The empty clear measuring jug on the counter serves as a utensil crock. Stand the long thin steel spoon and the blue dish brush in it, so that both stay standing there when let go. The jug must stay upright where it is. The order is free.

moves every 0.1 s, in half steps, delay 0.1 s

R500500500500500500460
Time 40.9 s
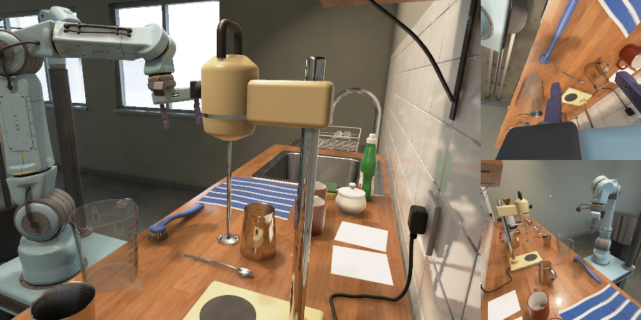C515 R454533450515599493592488536072e365491444

R506512489498496498460
R512532471495490493460
R519550456492484489462
R522562447488478486500
R525568441486474486500
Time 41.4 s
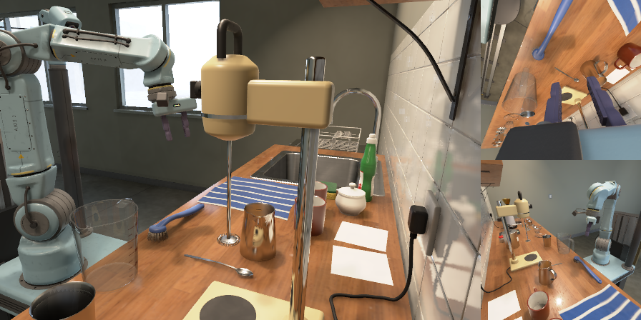C515 R458543441523597490587484547025e364491443

R525570441486472486500
R523572441484470487500
R523572441483468491500
R523576441484468496500
R523576443484468500500
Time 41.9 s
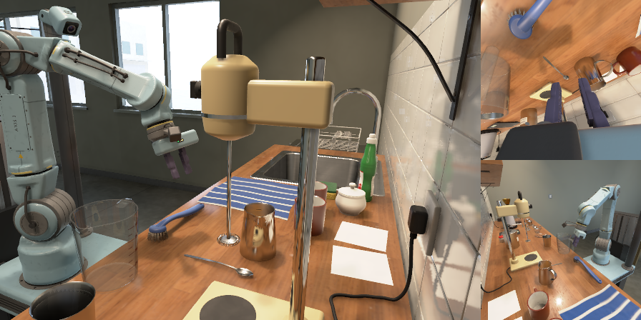C515 R465563425535592485568486572025e369491442

R521580442485468504500
R520584444487470508500
R517572454491478507500
R510544473495488503500
R504528484498492502500
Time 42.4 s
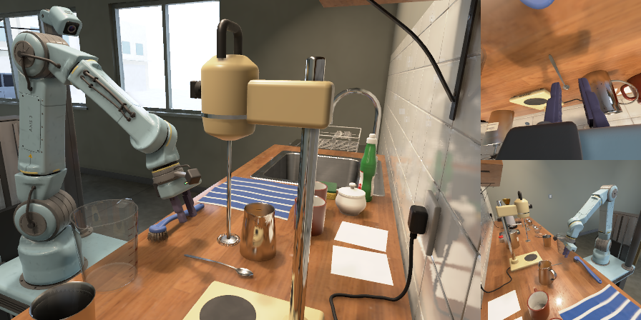C515 R469582412534592483550497587024e386492442

R504524488498492502500
R504524486497494504500
R504524484497494504500
R506532487
R506538485
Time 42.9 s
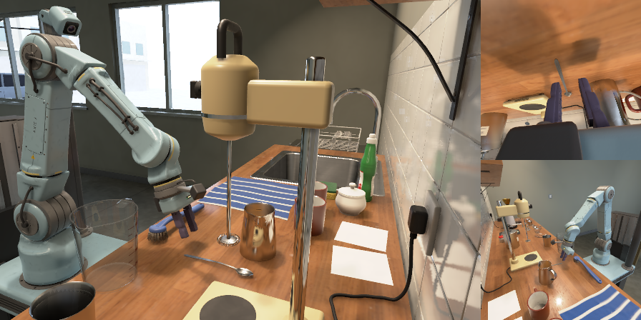C515 R471590408533593483545500589024e392493438

R506526489e519506481
hold
R498500498
hold
hold
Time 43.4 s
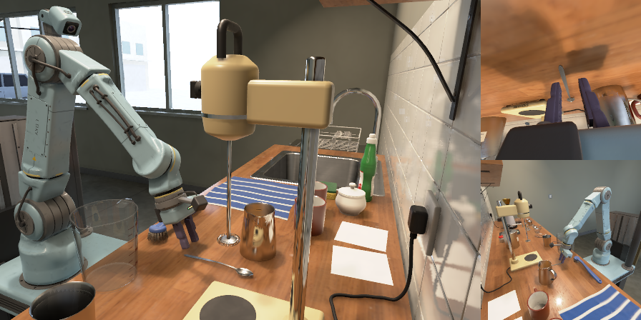C515 R471593407533593483545500589025e394494435

R500502500
R502508498
R505510497
R505510497
R504510499
R502510498
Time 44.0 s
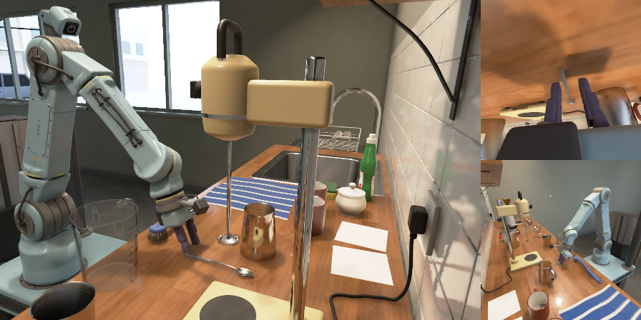C515 R472596406533593483545500589024e397495434

R503510496
R503512496e508504487
R502512498
R502510498
R502510502
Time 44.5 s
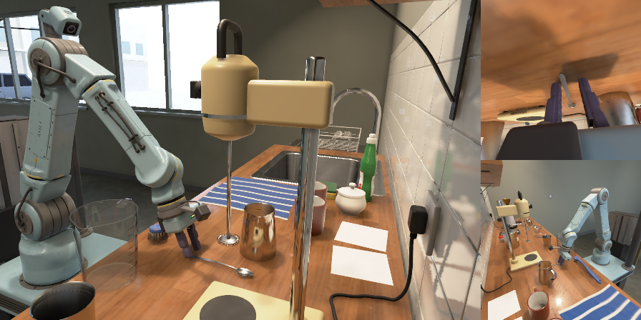C515 R473598406533593483545500589024e399496432

R500512500
R500500500
hold
hold
hold
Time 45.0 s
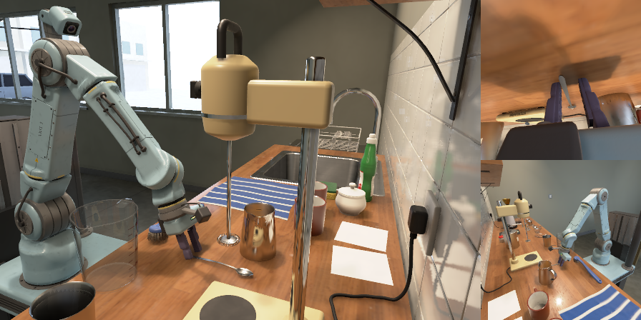C515 R473599406533593483545500589025e399496432

hold
hold
R500500500500500500476
R498500500
hold
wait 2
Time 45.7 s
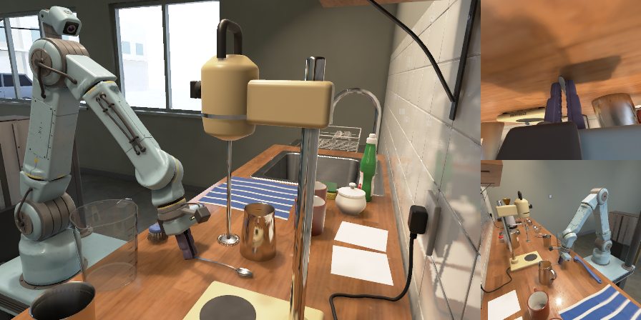C515 R473599406533593483545500589007e399496432

R499482504504504501500
R499456506506506499500
R494436511512512500500
R489428519520520501500
R487430520522524501500
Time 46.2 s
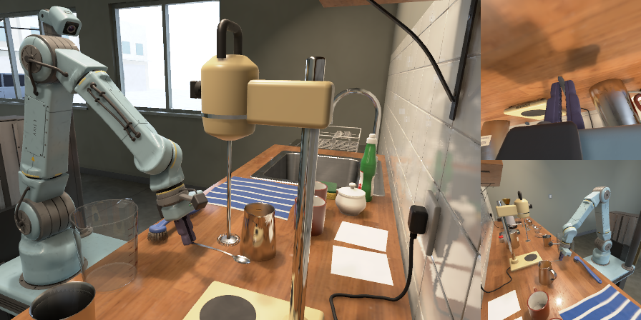C515 R472587408532594489554492584006e390493435

R485436520522522501500
R485448516520520503500
R489462508516516502500e476496500
R493474507512512500500e482498497
R491474505512512500500e484498500
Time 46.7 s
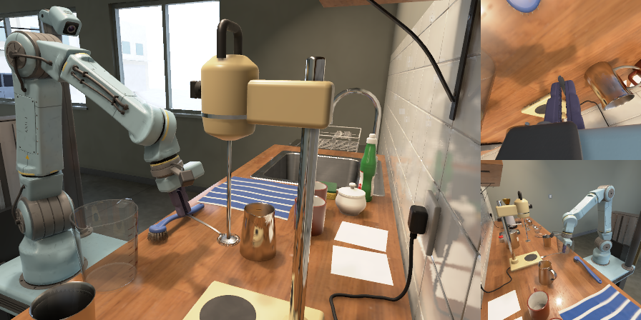C515 R468574412529596499566480572006e383492436

R491470507512512500500e485498504
R493478505510510501500e489498504
R495486503508506501500e493500503
R495488503506504501500e494500501
R496488501504506501500e494500501
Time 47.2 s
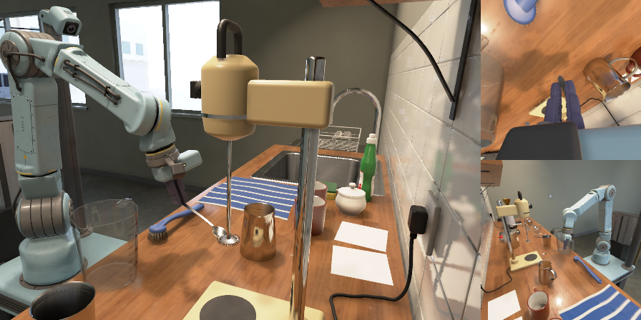C515 R466569414529596506572474565006e380491437

R496490499504506501500
R498490502506504501500
R497490504506504501500
R496490501504504499500
R496490501504506499500e494498501
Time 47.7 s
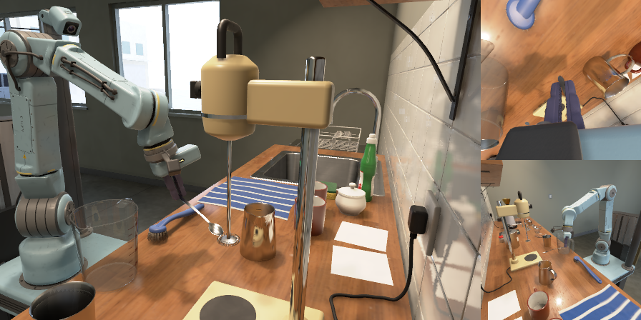C515 R465566414529595508575472560006e379491439

R496488501506506501500e492500497
R494486501510508501500e487500482
R491472505514512502500e470502457
R487460504518516501500
R485452504520520501500
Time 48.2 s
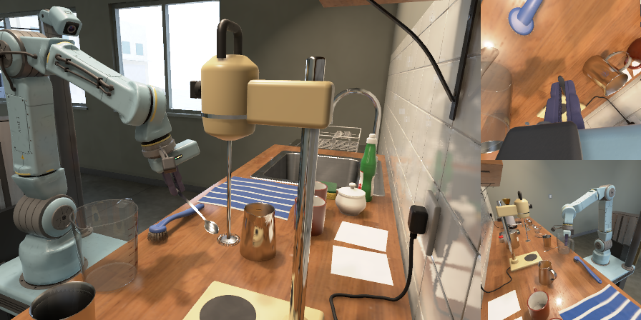C515 R464561414529595514580468551006e374492433

R483448504524522502500e457506447
R485448504526522502500e461508448
R482446495528524502500
R483446493528524504500
R485448494525524506500
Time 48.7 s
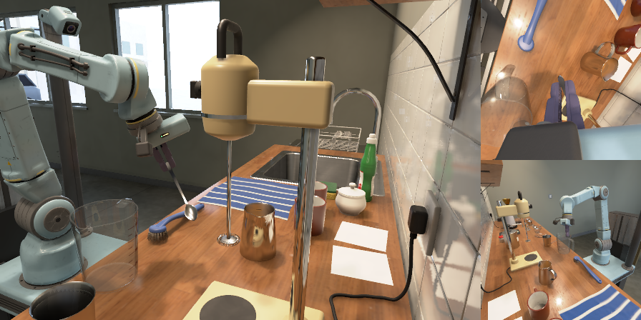C515 R459547414532590530589461524006e365493421

R485448490528524504500e485504492
R484450487528524504500
R482452483527522506500
R481452481527522506500
R479454479528524504500e485502494
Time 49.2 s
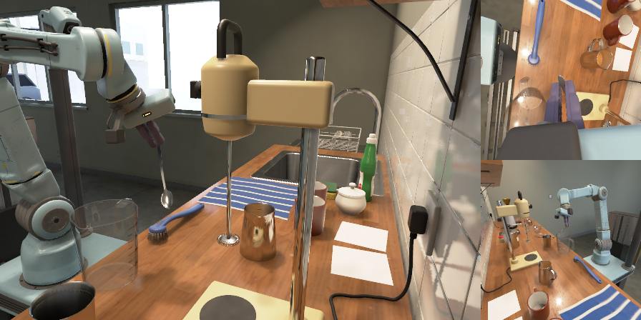C515 R454533410535582545593463494006e360495418

R477456476527524506500
R474460474525524506500
R470466469525524506500
R466470469525524506500
R466482469525522506500e477506495
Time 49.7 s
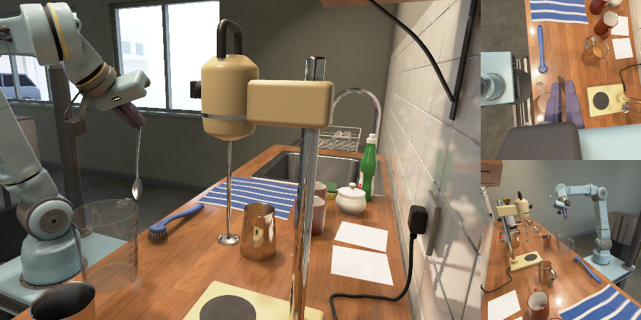C515 R447523402543572555590474464006e355496416

R464496472521518505500e476504498
R466512483514512504500
R473522492
R486516498
hold
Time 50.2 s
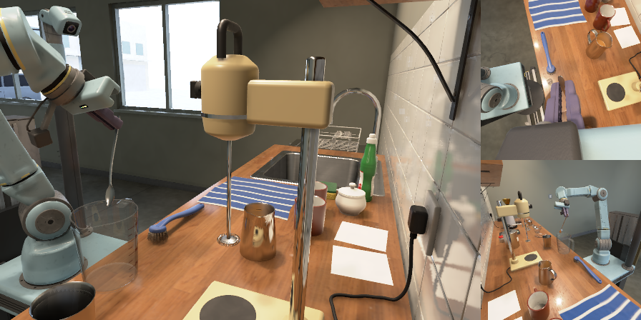C515 R439525398546567558586480454006e349497415

hold
hold
R500524498
R503552496
R505574493e505502495
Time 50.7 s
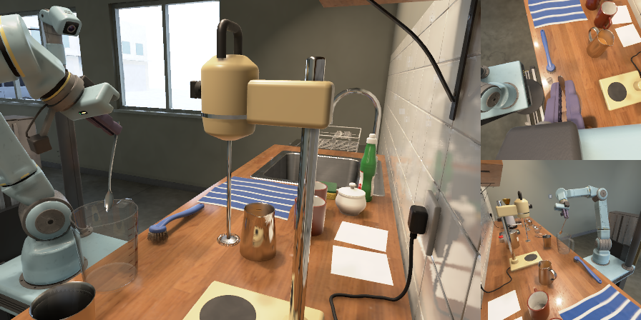C515 R440531398546567558587481454006e348497414

R505586493e509502491
R503592494e509504483
R501594494
R501584496
R500570498
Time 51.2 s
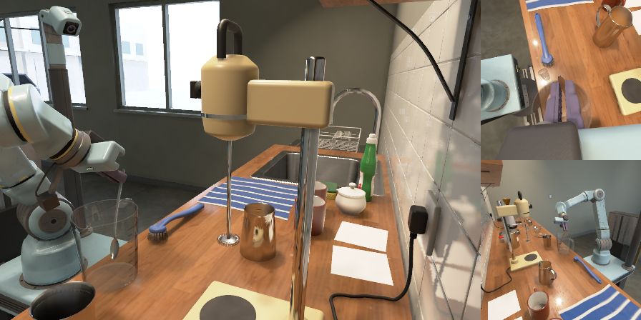C515 R441555396546567559587481454006e350499409

R500554498
R500536500
R498520500
R498508500498500500512
R500502500
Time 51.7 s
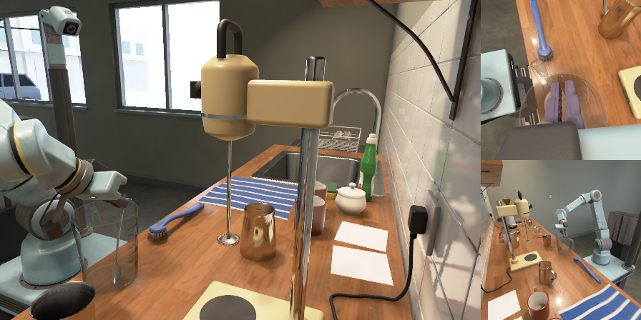C515 R441564396546567558587480454009e350501405

hold
hold
hold
hold
hold
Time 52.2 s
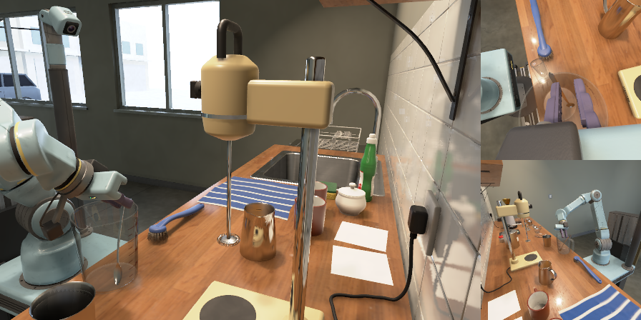C515 R441564396546567558587480454019e350501405

hold
hold
hold
hold
R497476506
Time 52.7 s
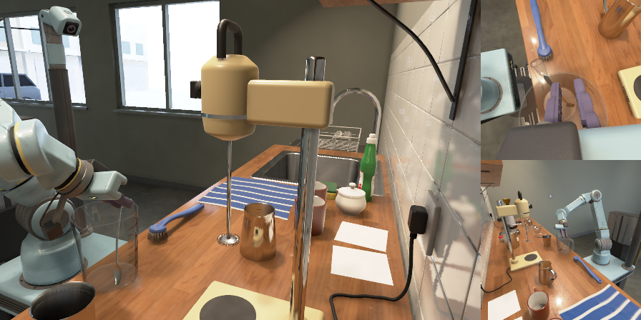C515 R441564396546567558587480454019e350501405

R493454517500500502500e499482546
R500462540493502505500
R513484561485504506500
R517500573479504507522e495484560
R517510575474504510500e479496531
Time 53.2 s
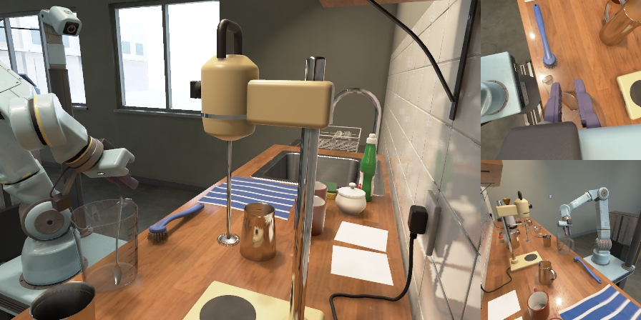C515 R442557408544575550586479454020e351495421

R521516578470506512500e481500521
R523520578466506511500e493498521
R521522574466506511500e506494517
R521524574466506511500e519492519
R522524572466506511500e531490523
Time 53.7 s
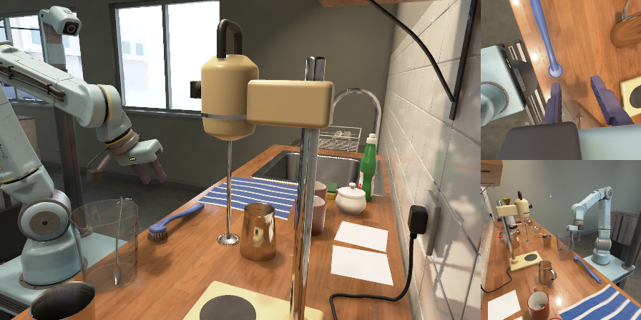C515 R448562429537590521586474457041e350494427

R520526570466508513500e544490517
R520530568466508513500e557490510
R520534568466506511500e570490520
R520538568466508511500e578490544
R522546570464508513500e586492571
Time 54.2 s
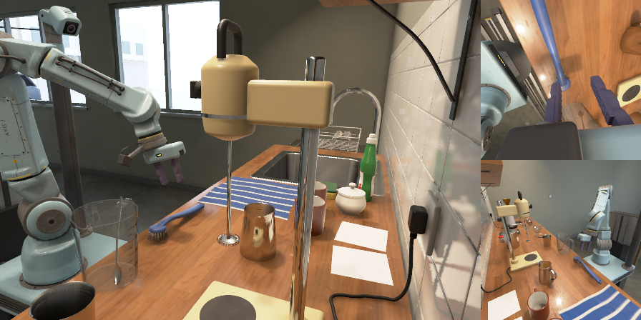C515 R453571448527595488587470460041e367491434

R520554568466506513500
R517562563470506510500
R514566555479506507500e560514616
R510560540489502504500e540518601
R506546527e523516578
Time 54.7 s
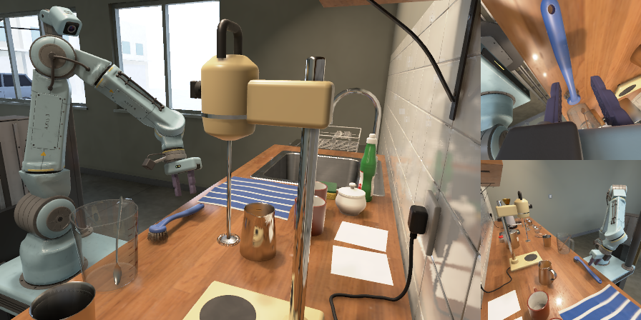C515 R458586464519592465587468464041e385493461

R504526513e511508538
hold
R500500500500502500500
hold
R500500500500500500500
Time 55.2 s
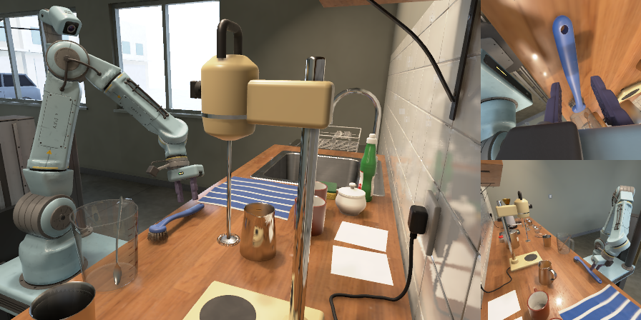C515 R458590465518592464587468463041e386494466

R501502496
R507518491503498507500
R514532488504498511500e527516538
R514538490503500509500e527520549
R509534493501500504500e522518544
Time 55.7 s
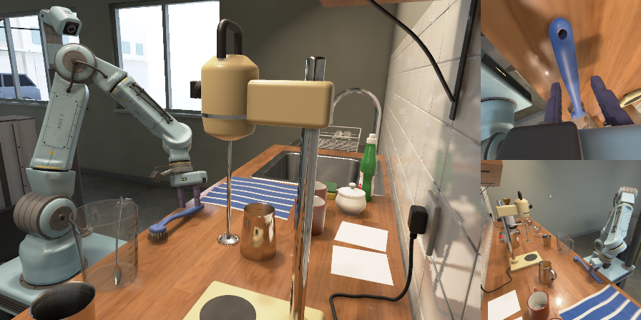C515 R460595464514593466589474463041e391497473

R509522493e516512529
R509510497e508508517
R504504499e503504509
hold
hold
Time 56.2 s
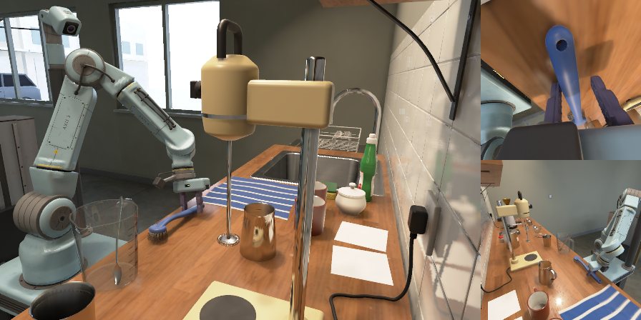C515 R462598463513593467590475463041e392499477

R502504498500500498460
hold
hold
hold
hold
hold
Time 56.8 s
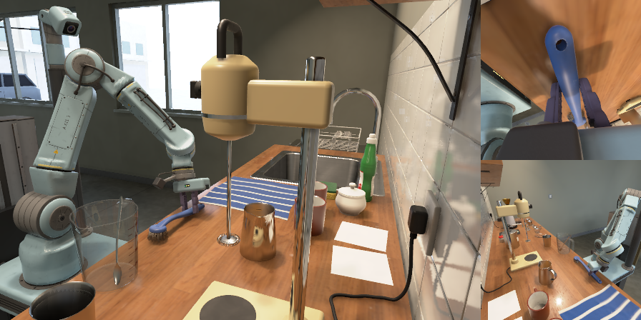C515 R462598463514593467589474463025e392499477

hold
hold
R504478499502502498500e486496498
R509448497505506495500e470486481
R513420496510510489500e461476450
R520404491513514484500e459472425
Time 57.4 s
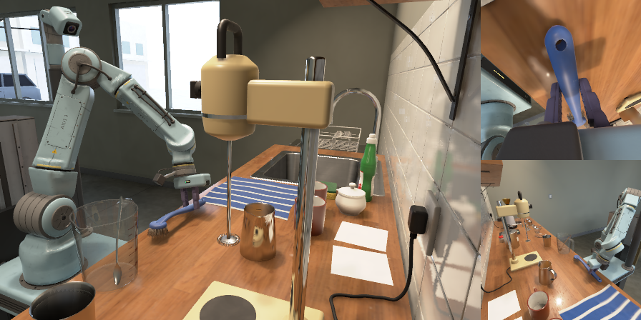C515 R463591462516594469587472460026e387496472

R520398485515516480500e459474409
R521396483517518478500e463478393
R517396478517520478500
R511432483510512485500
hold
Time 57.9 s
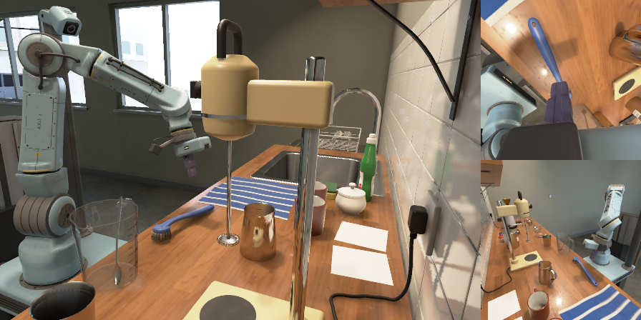C515 R468563457529594480573465442000e379491444

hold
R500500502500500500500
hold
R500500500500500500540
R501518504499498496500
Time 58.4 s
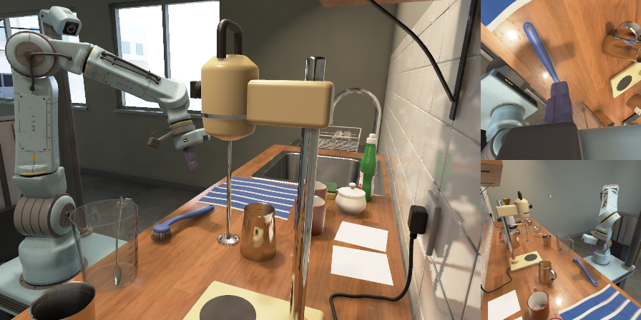C515 R468562457530593480573464442000e379491444

R503542509499498490500
R502560512496498497500
R500566512494496513500e523510606
R501560510490496525500
R498546502491498531500
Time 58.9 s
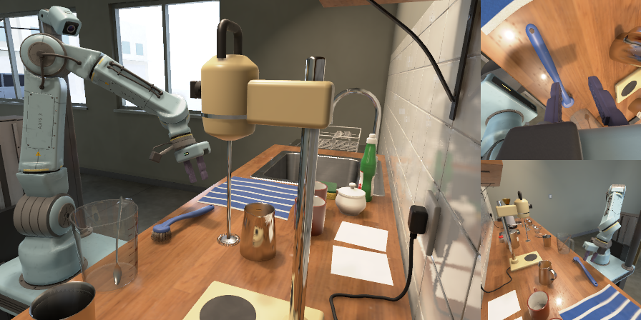C515 R468576460527593477576465445040e383493463

R495536503493498533500
R493530503493498535500
R496528501493498535500
R495526503493498533500
R496526501496498526500
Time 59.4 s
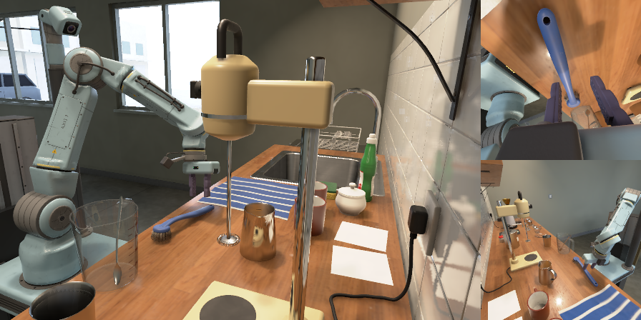C515 R467585461495595470585488449040e397501479

R496528501497500518500
R498522502
R500510502500500502500
hold
hold
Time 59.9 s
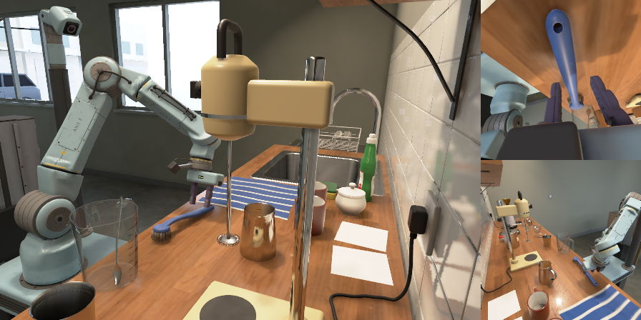C515 R467590462487594468586495450040e402504483

hold
R498516500498500500500
R498534500e512518530
R500538500e513520532
R500532498500498500500
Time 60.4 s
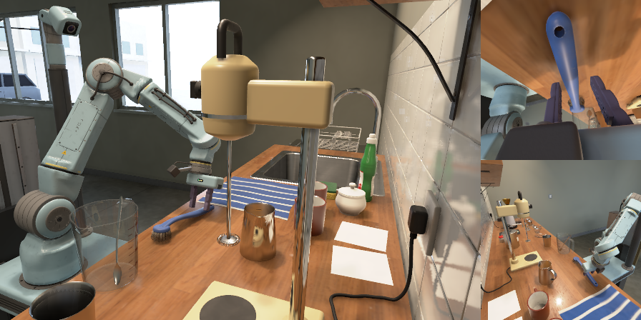C515 R467594462487594468586494450040e404507487

R503522496
R507510497
hold
hold
hold
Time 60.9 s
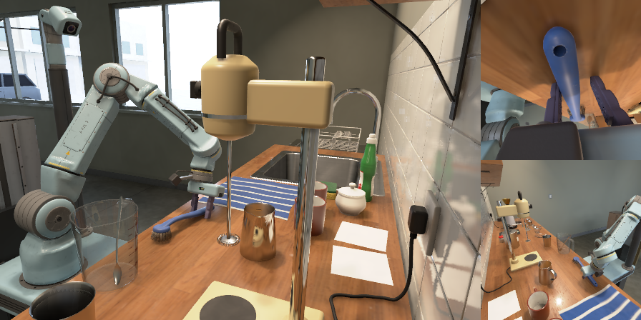C515 R467598461487594468587495450040e406508488

R500500500500500500460
hold
hold
hold
hold
hold
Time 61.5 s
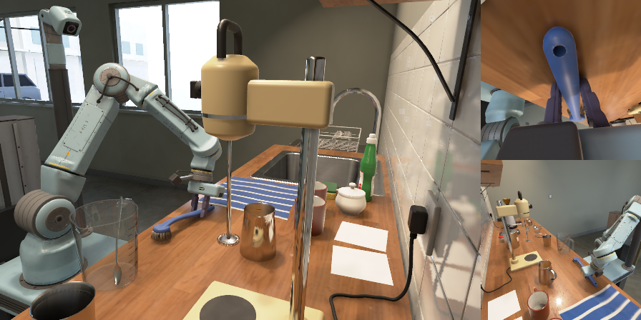C515 R467598461487594468587495451024e406508488

hold
hold
R504474499501502496500
R509442497503506490500
R513416494507510483500
R518404488510514475500
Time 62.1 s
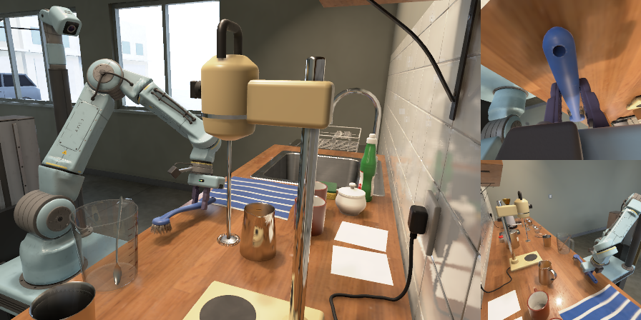C515 R469587460493595471584490447024e400504484

R518396485511516469500e443458433
R515396480513516470500e440460424
R511398477513516470500e441466420
R507400477513518470500e442470411
R501414478512514475500e452476402
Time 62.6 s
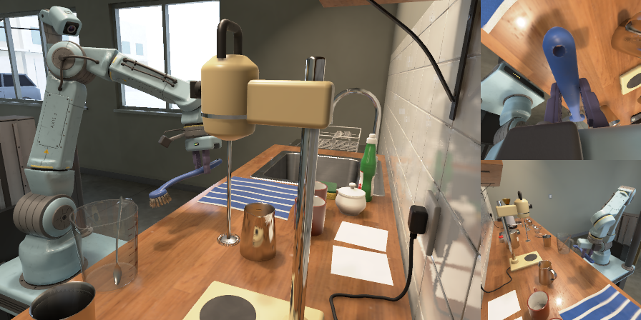C515 R472559455517597482569475432024e384493462

R499428478511512479500
R499432478509512481500e473492367
R494428471511512479500e474502359
R491422464513512478500
R485414453516516474500
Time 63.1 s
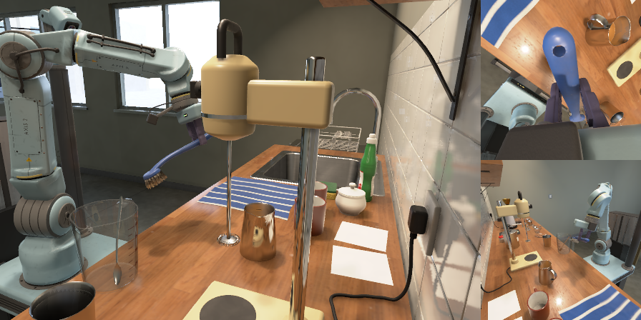C515 R471537445537593490553471420024e376492428

R482414445516518474500
R475420434518518476500
R470430427517518478500
R466440416517518478500
R461450411517518480500
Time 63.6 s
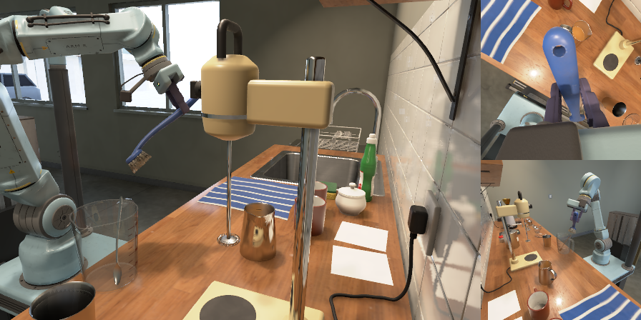C515 R464519428553585497534475409024e362499405

R459464407517520480500e434528456
R458474405517520482500e430528467
R457486411516518484500e436532466
R460498413514516486500e442536465
R468512431509512491500e454532469
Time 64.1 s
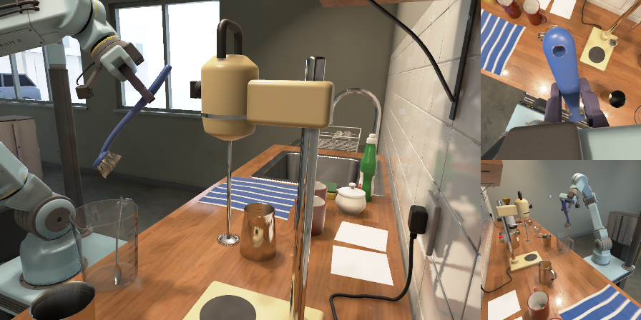C515 R453514402566575499514487402024e344508394

R480526459505506497500e469524477
R491524480502502498500e482514487
R495512495
hold
hold
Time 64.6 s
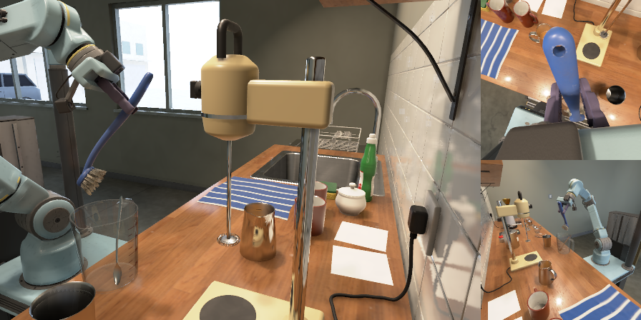C515 R450518397567574499511489401024e340511391

R500504500
R500528498
R500554498
R500576498
R500592498
